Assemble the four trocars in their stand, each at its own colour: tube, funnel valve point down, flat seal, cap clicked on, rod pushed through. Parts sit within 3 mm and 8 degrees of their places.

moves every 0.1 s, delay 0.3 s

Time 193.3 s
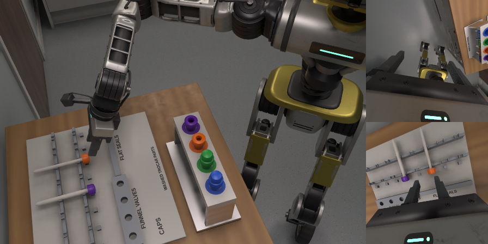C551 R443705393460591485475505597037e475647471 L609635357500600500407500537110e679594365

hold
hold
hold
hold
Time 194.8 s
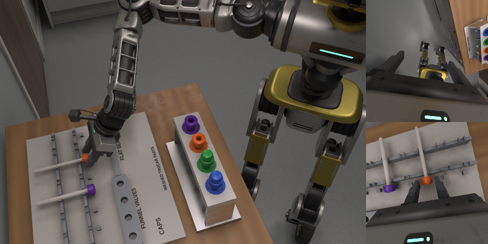C551 R438721394449585484470500595037e474650470 L609635357500600500407500537110e679594365

R500499500500500500463
hold
hold
hold
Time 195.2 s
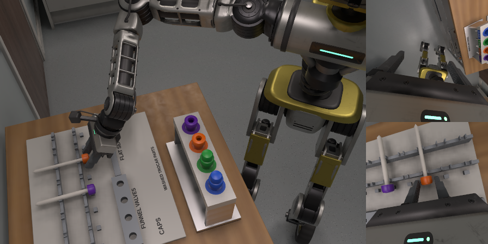C551 R438722394449585484470500595037e474650470 L609635357500600500407500537110e679594365

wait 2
R500490501
R501479500500500499500
R506470499499502493500
R512467498499505487500
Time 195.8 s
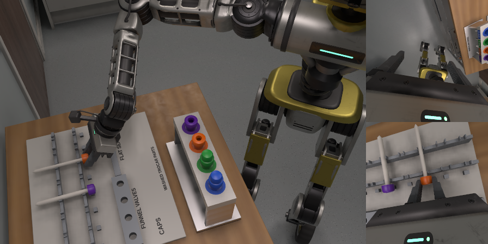C551 R438721394449585484470500595026e474650470 L609635357500600500407500537110e679594365

R518467498499506484500
R522469497499506483500
R524470497498506483500
R524471497498507482500
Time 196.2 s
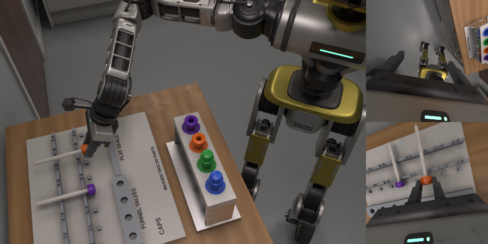C551 R441708393459590485475505597026e475648472 L609635357500600500407500537110e679594365

R525472497499507482500
R526472497499506482500
R526473497499506483500
R526473497499507483500
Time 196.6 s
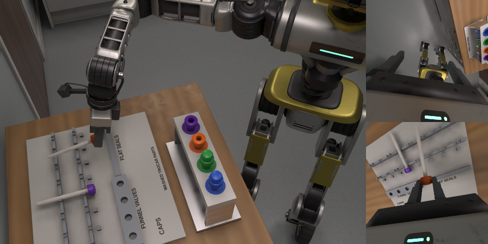C551 R451696392483597486487512598026e475646472 L609635357500600500407500537110e679594365

R526473497499507483500
R526473497499507482500
R527474497499506482500
R527474497498506483500
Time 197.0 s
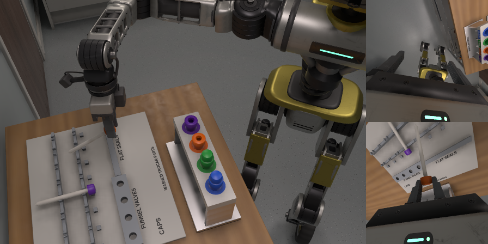C551 R463684391506599484500516599026e474646469 L609635357500600500407500537110e679594365

R527475497498506483500
R527475497499507482500
R527475497499507482500
R527475497499506483500
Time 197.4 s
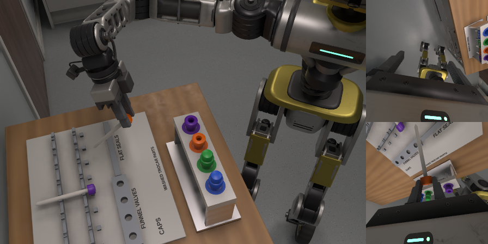C551 R474672390529594480513516598026e473645467 L609635357500600500407500537110e679594365

R528476497498506483500
R529477497498507482500
R529477497499507482500
R529478497499506483500
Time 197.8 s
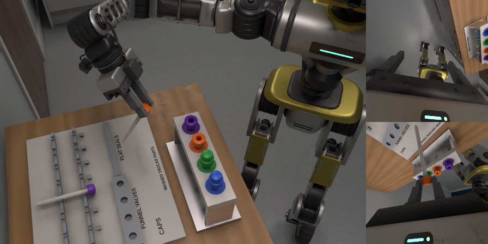C551 R486661389550583475526513596026e473645467 L609635357500600500407500537110e679594365

R529480496498506483500
R528483497498506483500
R523491498499505486500
R516499498499504490500
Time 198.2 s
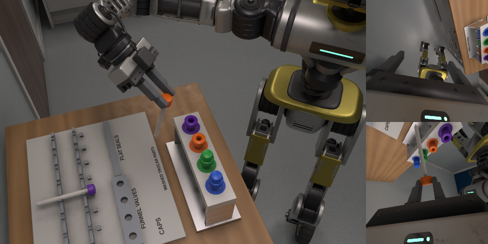C551 R499652387567567468538506592026e474644469 L609635357500600500407500537110e679594365

R508502499500502494500
R502501500500501498500
hold
hold
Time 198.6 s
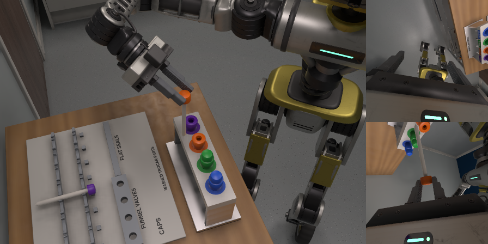C551 R507649386575554462545500589026e475644474 L609635357500600500407500537110e679594365

hold
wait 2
R507500501
R513501502
R517501503
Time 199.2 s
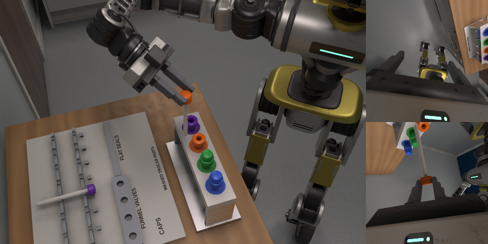C551 R507649386576553462545500589026e476644475 L609635357500600500407500537110e679594365

R517502503
R512504502
R506506501
R502508501
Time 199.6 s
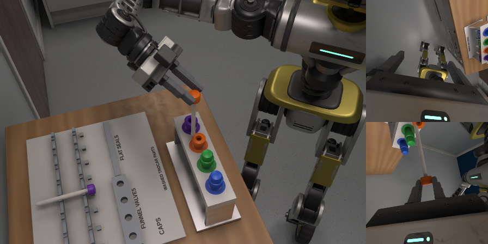C551 R513650387575553462545500589026e476643476 L609635357500600500407500537110e679594365

R500509500
R500508500
R500507500
R500505500
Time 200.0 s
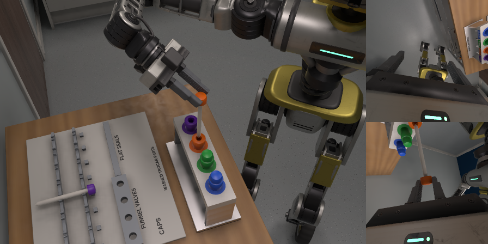C551 R516652388576553462546500589026e477643478 L609635357500600500407500537110e679594365

hold
hold
hold
R500510500
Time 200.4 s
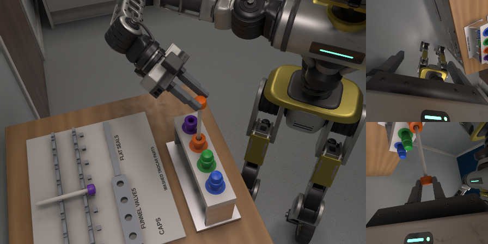C551 R516655388576553462545500589026e477643479 L609635357500600500407500537110e679594365

R500522500
R500531500
R500535500
R500538501
R500538501
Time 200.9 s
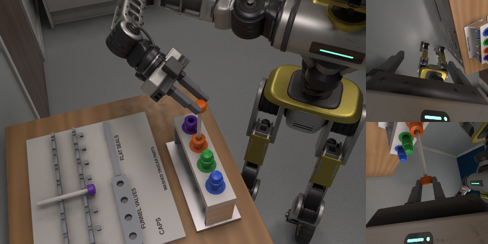C551 R516659387576553462545500589026e477642480 L609635357500600500407500537110e679594365

R500535500
R500532500
R500524501
R500516501
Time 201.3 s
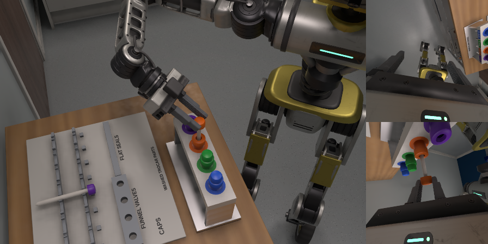C551 R516675388576553461545500589026e478642481 L609635357500600500407500537110e679594365

R500508500
R500503500500499500511
hold
R500500500500500500500
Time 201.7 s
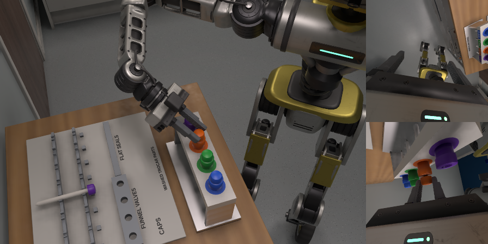C551 R516685388576553461546500589026e478643480 L609635357500600500407500537110e679594365

hold
hold
hold
R499490500500499502500
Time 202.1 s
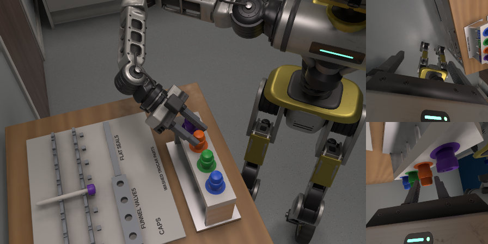C551 R516687388576553462545500589037e477643479 L609635357500600500407500537110e679594365

R497482499500499504500
R488481496501497510500
R478486494502494515500
R471492492502493517500
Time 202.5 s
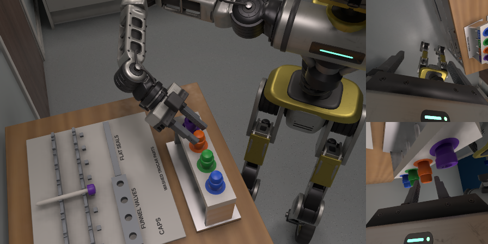C551 R515684388575554462544501590037e477643480 L609635357500600500407500537110e679594365

R469498491502493518500
R468502491501493518500
R468504491501493518500
R468506492502493519500
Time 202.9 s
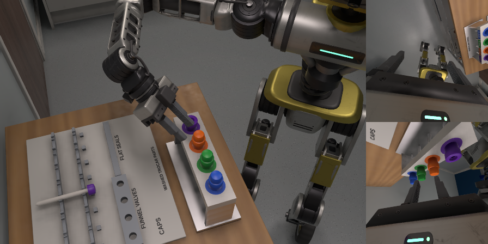C551 R506679385564570469536508593037e476645475 L609635357500600500407500537110e679594365

R468506492502493519500
R469508491501493519500
R469509491501493519500
R469510492501493519500
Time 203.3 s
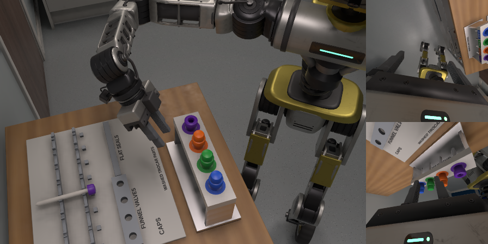C551 R492681382546586477523513596037e473648466 L609635357500600500407500537110e679594365

R468511492501493518500
R469512492502493518500
R469513492502493519500
R469514493501493519500
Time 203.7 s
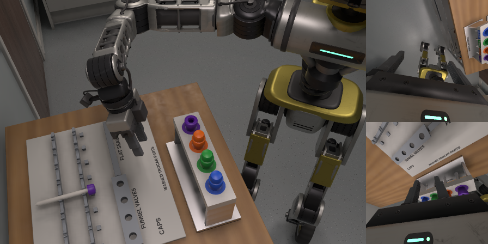C551 R478684378523596482508516598037e472650458 L609635357500600500407500537110e679594365

R470515493501493519500
R470517493501494519500
R471519492501493519500
R473520493501493518500
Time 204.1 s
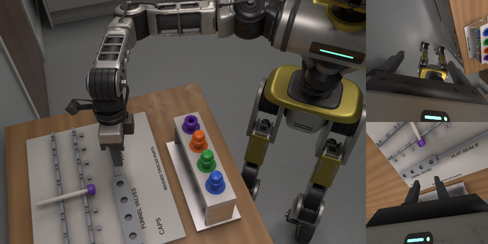C551 R465690375498599486494514599037e472651453 L609635357500600500407500537110e679594365

R474522494502493518500
R477525495501493519500
R481528495501494518500e501505500
R488525497501495515500
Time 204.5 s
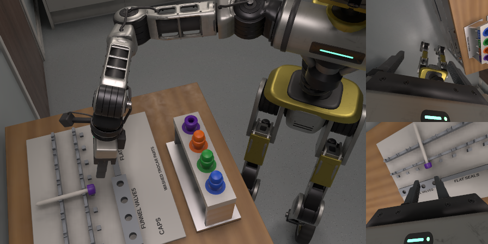C551 R453698372473595486481509598037e472653451 L609635357500600500407500537110e679594365

R494519499500496511500
R498511500500497506500
hold
hold
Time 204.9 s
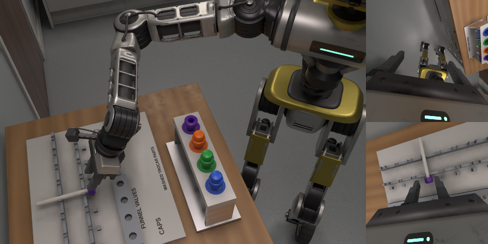C551 R446709370452586485471501596037e473655450 L609635357500600500407500537110e679593364

hold
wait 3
R500509500500501500500e500508500 Le499506502
R500518501
R500522500
